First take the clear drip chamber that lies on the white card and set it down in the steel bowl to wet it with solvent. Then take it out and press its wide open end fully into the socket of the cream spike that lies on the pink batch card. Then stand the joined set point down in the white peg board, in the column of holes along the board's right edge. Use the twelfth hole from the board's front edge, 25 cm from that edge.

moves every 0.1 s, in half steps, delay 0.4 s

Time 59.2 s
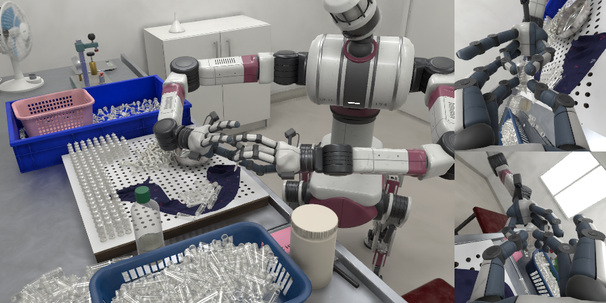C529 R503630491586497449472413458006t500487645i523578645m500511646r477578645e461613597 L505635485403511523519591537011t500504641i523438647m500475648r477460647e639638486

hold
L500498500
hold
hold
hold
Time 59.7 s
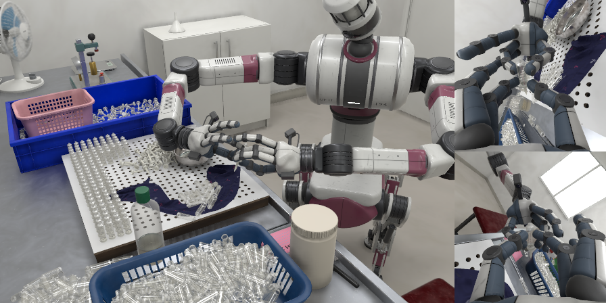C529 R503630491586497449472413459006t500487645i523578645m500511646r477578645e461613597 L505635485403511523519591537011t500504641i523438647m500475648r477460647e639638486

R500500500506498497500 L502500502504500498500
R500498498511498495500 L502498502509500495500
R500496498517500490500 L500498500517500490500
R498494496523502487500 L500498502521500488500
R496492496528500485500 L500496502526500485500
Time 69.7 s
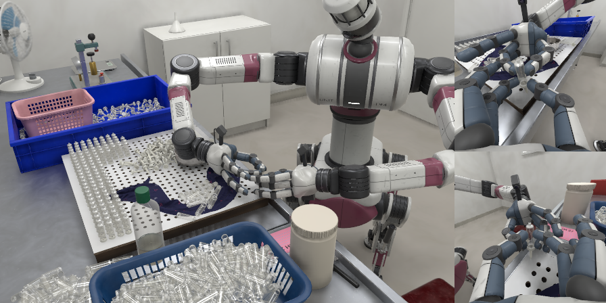C529 R514645489585510448448497415006t500487645i523578645m500511646r477578645e461610593 L519652490411519542545516588011t500503641i523438647m500475648r477460647e648639485

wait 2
Rt500517492i500502499m500476488r500502499
Rt500524487m500466479
Ri500501499m500465478r500501500
Rt500524487r500499501
R500502500i500499500
R500504500
R500506500
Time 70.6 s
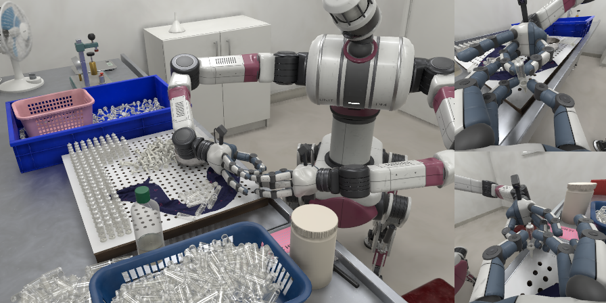C529 R515645490585510448448497415005t500488644i523579645m500511646r477579644e461610594 L520652490411519542545516588011t500503641i523438647m500474648r477460647e648639485

R498508500
hold
R498510498
hold
hold
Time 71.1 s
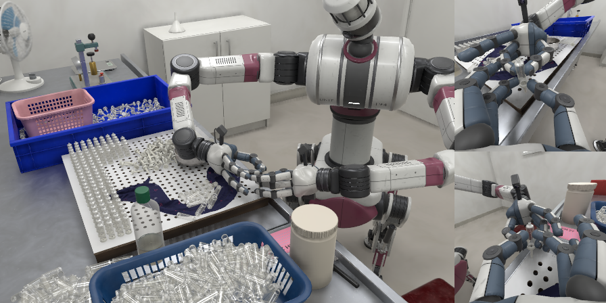C529 R515645490585510448448497415004t500488644i523578645m500511646r477578645e461610594 L520652490411519542545516588011t500503641i523438647m500474648r477460647e648639485

hold
hold
hold
hold
R498506500
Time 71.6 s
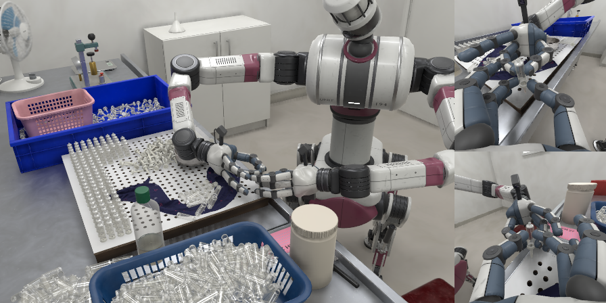C529 R515645490585510448448497415004t500488644i523578645m500511646r477578645e461611594 L520652490411519542545516588011t500503641i523438647m500474648r477460647e648639485

R498504500
R500500498
R500498498
hold
R500496500
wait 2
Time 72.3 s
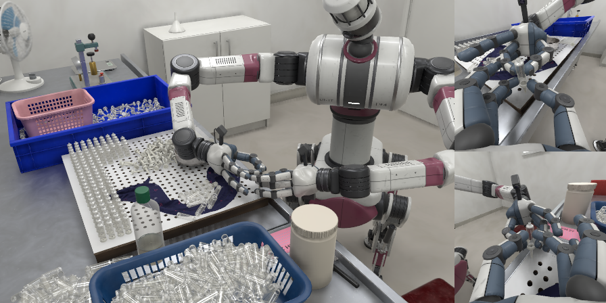C529 R515645490585510448448497415004t500488644i523578645m500511646r477578645e461610594 L520652490411519542545516588011t500503641i523438647m500474648r477460647e648639485

hold
hold
hold
R500496500
R500488498
R502480498
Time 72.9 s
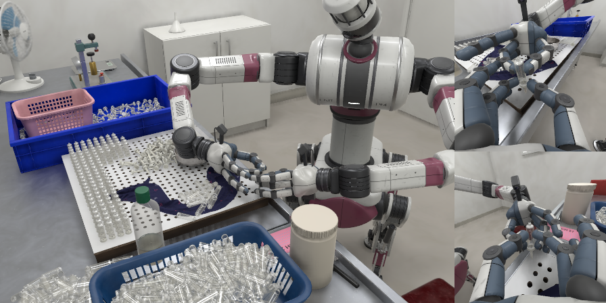C529 R515645490585510448448497415004t500488644i523578645m500511646r477578645e461610594 L520652490411519542545516588011t500503641i523438647m500474648r477460647e648639485

R502478500
R502482500
R502488500
R500498498
R498508500
R498516500
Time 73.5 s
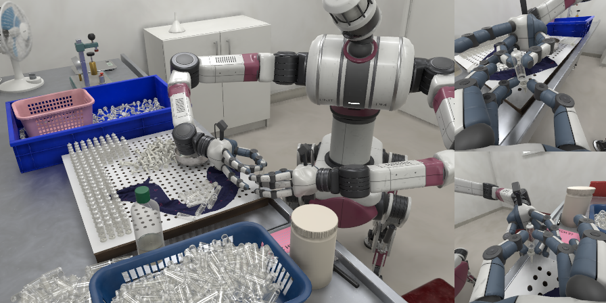C529 R515641489585510448448497415004t500488644i523578645m500511646r477578645e461609595 L520652490411519542545516588011t500503641i523438647m500474648r477460647e648639485

R498518500
R498518500
R498514500
R500510500
hold
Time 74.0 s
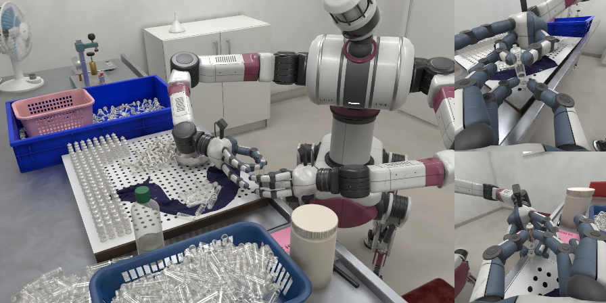C529 R515641489585510448448497415004t500488644i523578645m500511646r477578645e461609595 L520652490411519542545516588011t500503641i523438647m500474648r477460647e648639485

hold
R500502500
hold
hold
hold
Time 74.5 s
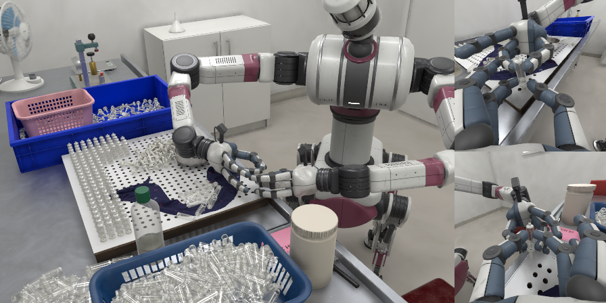C529 R515644489585510448448497415004t500488644i523578645m500511646r477578645e461610594 L520652490411519542545516588011t500503641i523438647m500474648r477460647e648639485

hold
R500500502
R500502502
hold
R498504500
R498506500
hold
R500506500
hold
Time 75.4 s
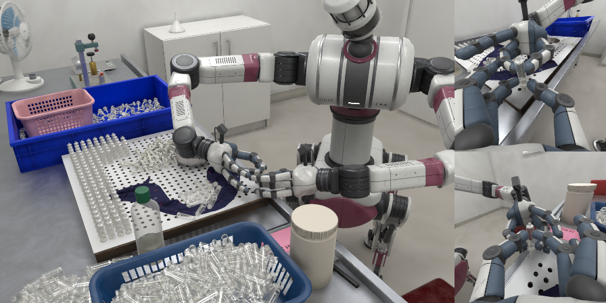C529 R515644490585510448448497415004t500488644i523578645m500511646r477578645e461610594 L520652490411519542545516588011t500503641i523438647m500474648r477460647e648639485

hold
hold
hold
hold
hold
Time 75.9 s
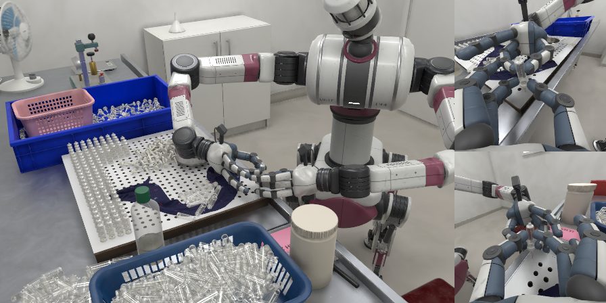C529 R515645490585510448448497415004t500488644i523578645m500511646r477578645e461610594 L520652490411519542545516588011t500503641i523438647m500474648r477460647e648639485

R498508498
hold
R500508500
hold
R500508500
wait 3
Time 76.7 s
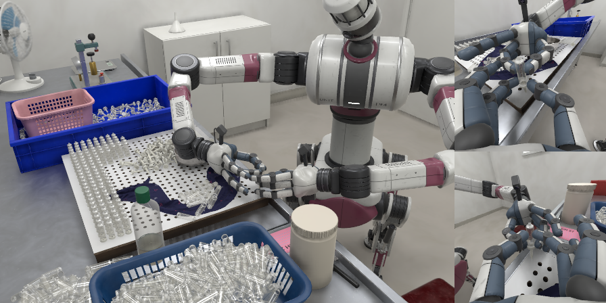C529 R515645490585510448448497415004t500488644i523578645m500511646r477578645e461610594 L520652490411519542545516588011t500503641i523438647m500474648r477460647e649639485

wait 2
R498504500
R500502500
R500500500
R500498500
R500496500
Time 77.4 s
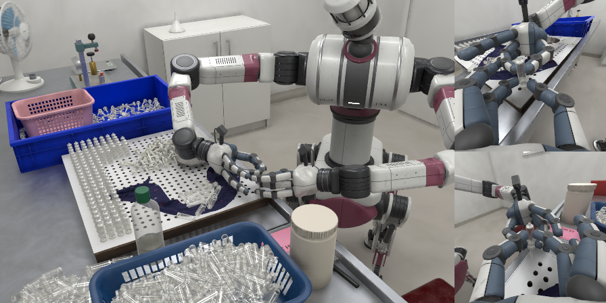C529 R515645490585510448448496415004t500488644i523578645m500511646r477578645e461610594 L520652490411519542545516588011t500503641i523438647m500474648r477460647e649639485

R500496500
hold
hold
hold
hold
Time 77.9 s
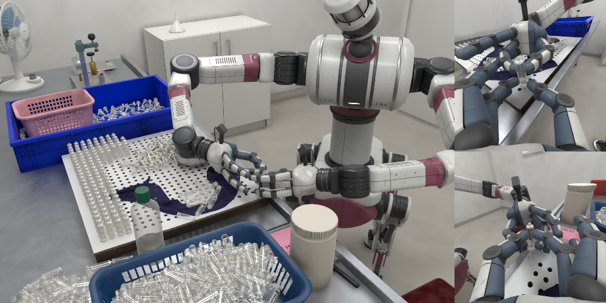C529 R515644490585510448448497415004t500488644i523578645m500511646r477578645e461610594 L520652490411519542545516588011t500503641i523438647m500474648r477460647e648639485

hold
hold
R500502500
R498504500
R498506500
hold
R500506500
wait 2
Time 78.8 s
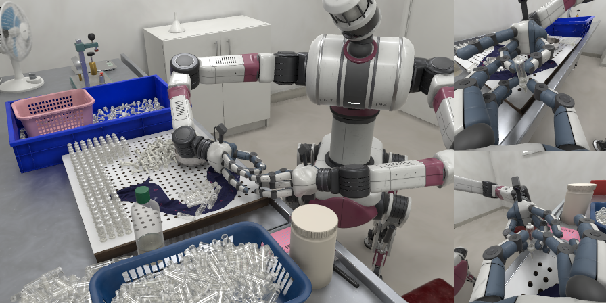C529 R514644490585510448448497415004t500488644i523578645m500511646r477578645e461610594 L520652490411519542545516588011t500503641i523438647m500474648r477460647e648639485

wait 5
R500504498
R500500498
R500498498
R500496500
hold
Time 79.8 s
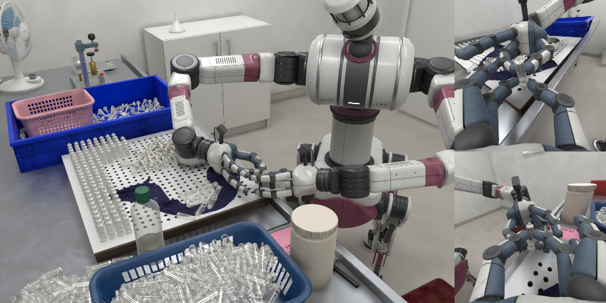C529 R515645490585510448448497415004t500488644i523578645m500511646r477578645e461610594 L520652490411519542545516588011t500503641i523438647m500474648r477460647e648639485

hold
hold
hold
R500502500
hold
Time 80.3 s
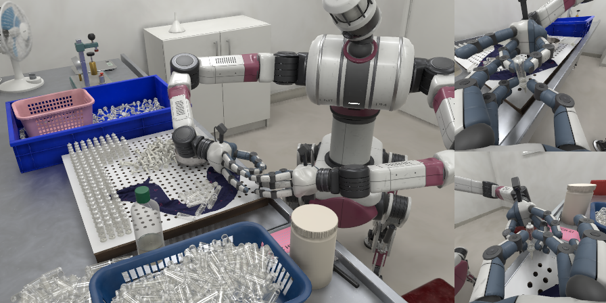C529 R515644490585510448448497415004t500488644i523578645m500511646r477578645e461610594 L520652490411519542545516588011t500503641i523438647m500474648r477460647e648639485

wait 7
R500502500
hold
R500504500
hold
hold
hold
hold
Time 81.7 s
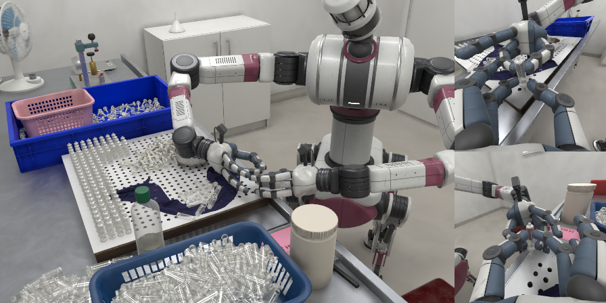C529 R515644490585510448448497415004t500488644i523578645m500511646r477578645e461610594 L520652490411519542545516588011t500503641i523438647m500474648r477460647e648639485

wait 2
R500502500
R500504500
hold
R498506498
hold
R500506500
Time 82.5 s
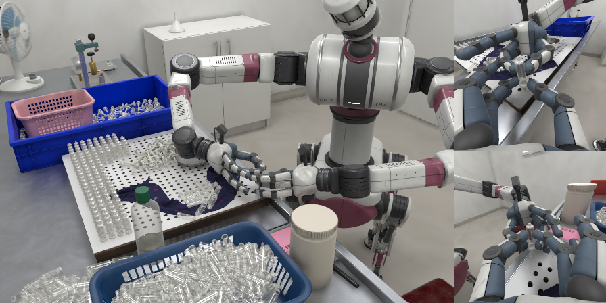C529 R515645490585510448448497415004t500488644i523578645m500511646r477578645e461610594 L520652490411519542545516588011t500503641i523438647m500474648r477460647e648639485

hold
hold
hold
hold
hold
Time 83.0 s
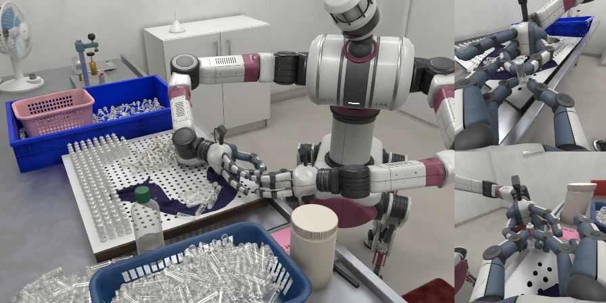C529 R515645490585510448448497415004t500488644i523578645m500511646r477578645e461610594 L520652490411519542545516588011t500503641i523438647m500474648r477460647e649639485

hold
R498504500
R498502500
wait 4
R498504500
hold
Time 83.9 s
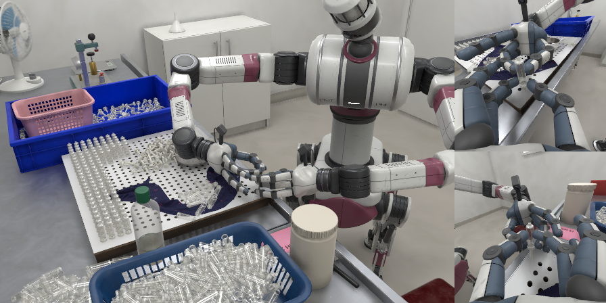C529 R515645490585510448448497415004t500488644i523578645m500511646r477578645e461610594 L520652490411519542545516588011t500503641i523438647m500474648r477460647e649639485

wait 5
R500502500
hold
R498502500
hold
hold
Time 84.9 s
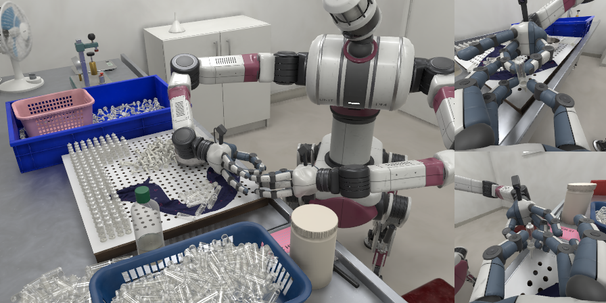C529 R514645490585510448448497415004t500488644i523578645m500511646r477578645e461610594 L520652490411519542545516588011t500503641i523438647m500474648r477460647e648639485

hold
hold
hold
hold
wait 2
R498502500
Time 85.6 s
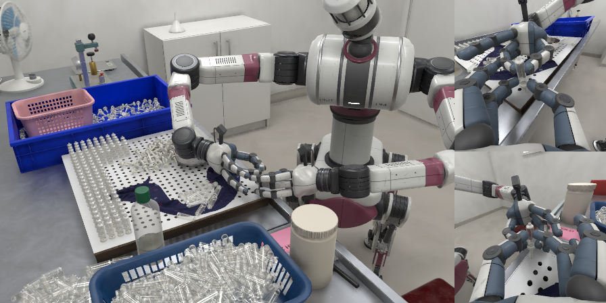C529 R514645490585510448448497415004t500488644i523578645m500511646r477578645e461610594 L520652490411519542545516588011t500503641i523438647m500474648r477460647e648639485

hold
hold
R498502500
hold
hold
R498504500
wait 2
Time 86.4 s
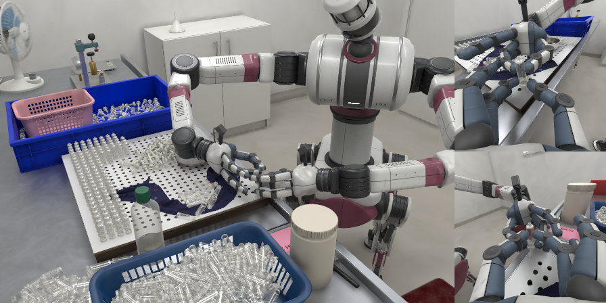C529 R514645490585510448448497415004t500488644i523578645m500511646r477578645e461610594 L520652490411519542545516588011t500503641i523438647m500474648r477460647e648639485

hold
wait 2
R500502500
R500500500
R500498500
hold
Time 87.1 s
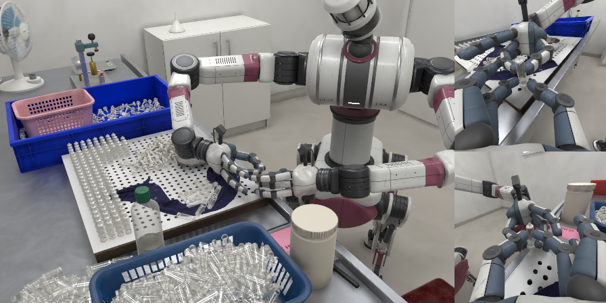C529 R514645490585510448448497415004t500488644i523578645m500511646r477578645e461610594 L520652490411519542545516588011t500503641i523438647m500474648r477460647e648639485

hold
hold
hold
hold
hold
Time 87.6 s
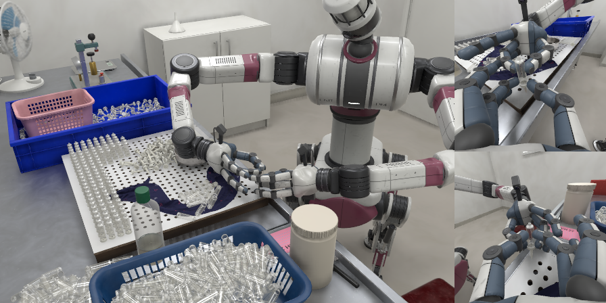C529 R514645490585510448448497415004t500488644i523578645m500511646r477578645e461610594 L519652490411519542545516588011t500503641i523438647m500474648r477460647e648639485

hold
R498502500
hold
R500504500
R500504500
R500504500
hold
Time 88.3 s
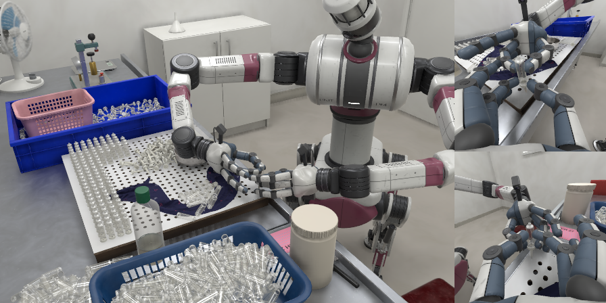C529 R514645490585510448448497415004t500488644i523578645m500511646r477578645e461610594 L519652490411519542545516588011t500503641i523438647m500474648r477460647e648639485

hold
hold
hold
hold
R498504500
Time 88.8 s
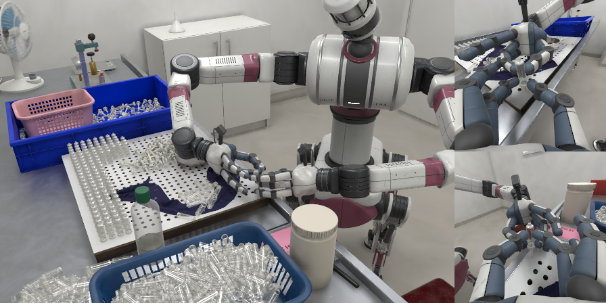C529 R514645490585510448448497415004t500488644i523578645m500511646r477578645e461610594 L519652490411519542545516588012t500503641i523438647m500474648r477460647e648639485

R498506500
L498502500
R498508500
R498510500
R498510500
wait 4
